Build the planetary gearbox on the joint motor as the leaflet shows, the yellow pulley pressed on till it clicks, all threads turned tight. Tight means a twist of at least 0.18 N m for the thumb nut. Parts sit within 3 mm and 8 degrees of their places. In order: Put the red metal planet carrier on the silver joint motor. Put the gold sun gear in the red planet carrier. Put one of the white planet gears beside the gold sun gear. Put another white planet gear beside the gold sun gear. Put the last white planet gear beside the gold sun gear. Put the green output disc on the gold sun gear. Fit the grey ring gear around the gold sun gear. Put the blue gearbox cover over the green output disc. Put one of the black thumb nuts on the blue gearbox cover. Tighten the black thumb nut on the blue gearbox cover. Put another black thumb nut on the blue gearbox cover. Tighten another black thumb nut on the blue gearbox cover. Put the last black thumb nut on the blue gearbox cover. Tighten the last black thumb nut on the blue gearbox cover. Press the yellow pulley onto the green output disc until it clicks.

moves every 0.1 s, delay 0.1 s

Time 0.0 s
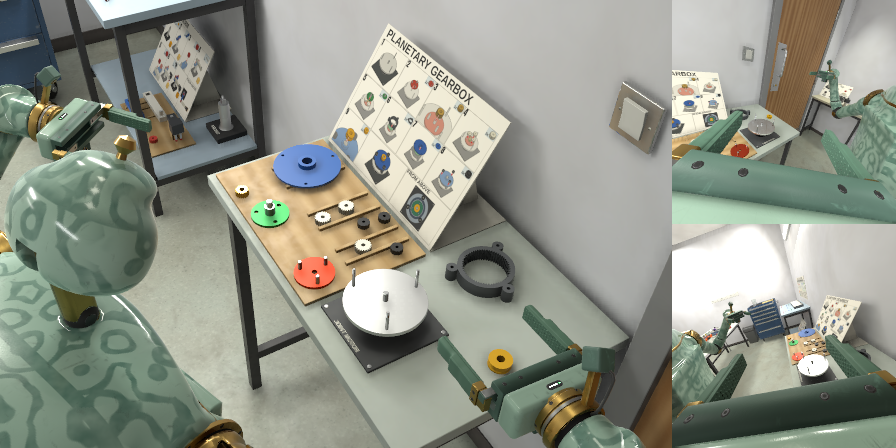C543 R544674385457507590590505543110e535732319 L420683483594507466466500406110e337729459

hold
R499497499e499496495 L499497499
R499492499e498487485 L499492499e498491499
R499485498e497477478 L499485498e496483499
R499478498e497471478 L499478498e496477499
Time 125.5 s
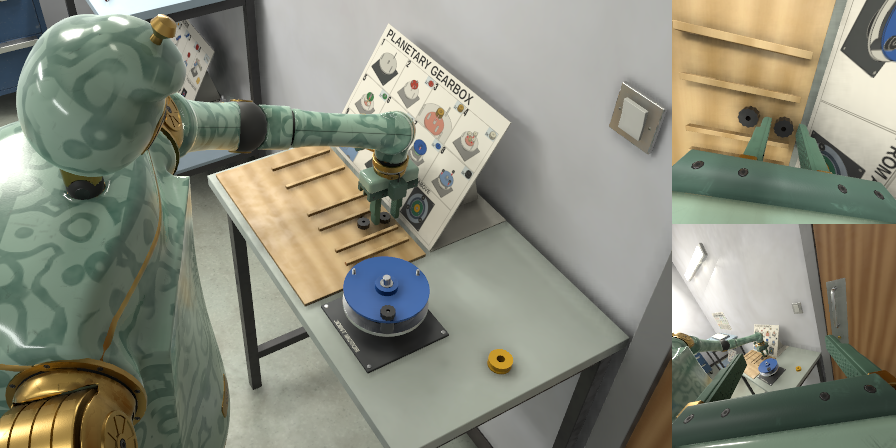C543 R536639316533507594594505467110e463683263 L527765530499600500588501548035e460693510

hold
L500499500500500500477
hold
hold
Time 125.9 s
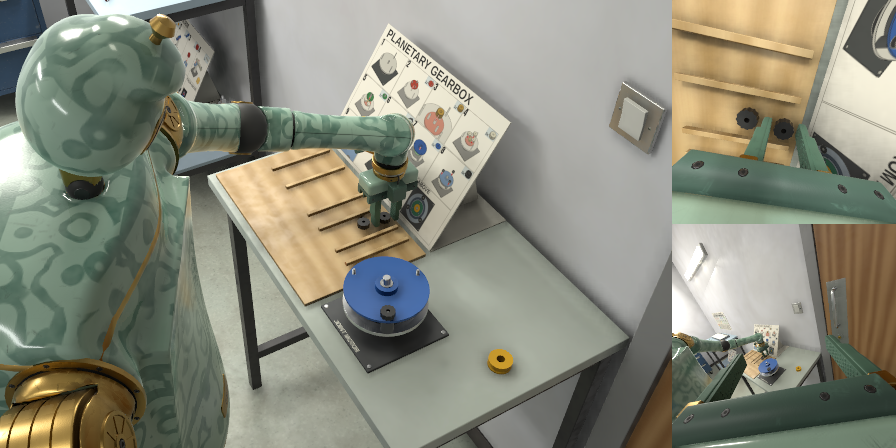C543 R535639316533507594594505467110e463683263 L527766530499600500588501547025e460693510

hold
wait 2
L500490500
L500480498500497500500
L501474488501483500500
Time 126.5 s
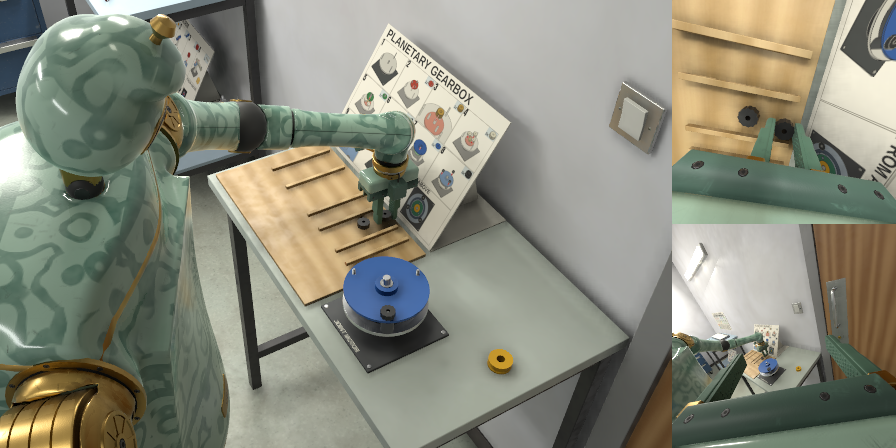C543 R535639316533507594594505467110e463683263 L528762530500600500587500549025e459692511

L503474477500468500500e494497504
L505477468500458500500
L506479463500454500500
L507481460500453500500
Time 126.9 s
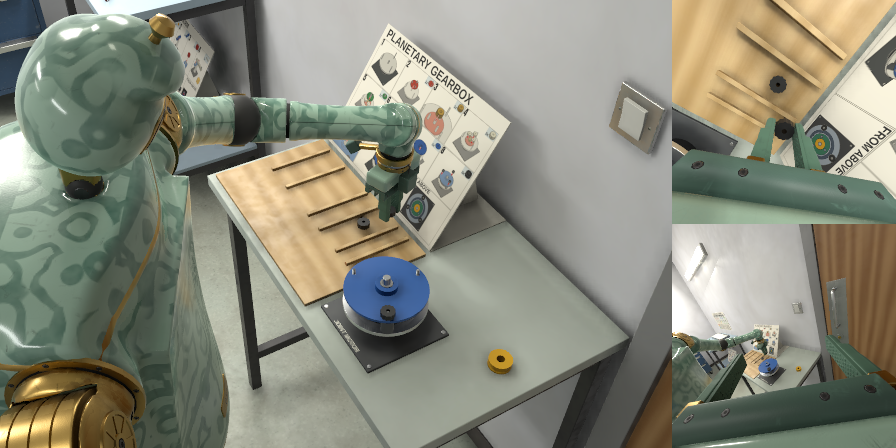C543 R535639316533507594594505467110e463683263 L529753520500600501556500583025e457691513

L507482460499453500500
L506483459499453500500
L507484459500453500500
L507485458500453500500
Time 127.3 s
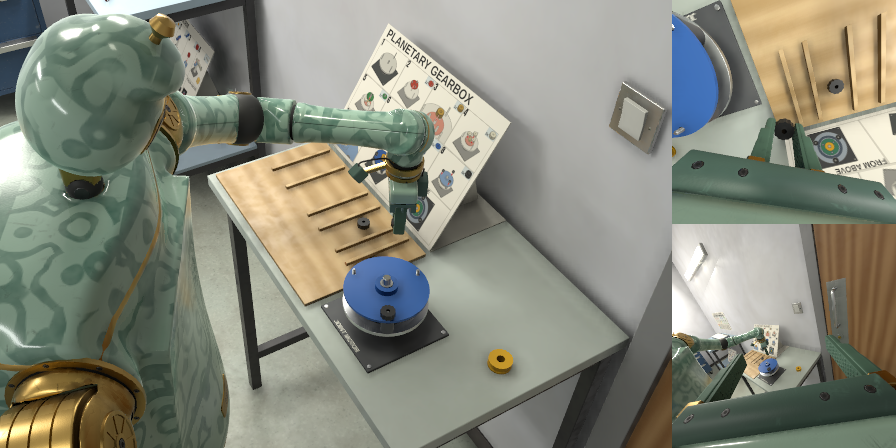C543 R535639316533507594594505467110e463683263 L532746504500600500492500600025e459690512

L507485458500453499500
L507485459500454499500e516502491
L507486459499454499500
L507490461499457499500
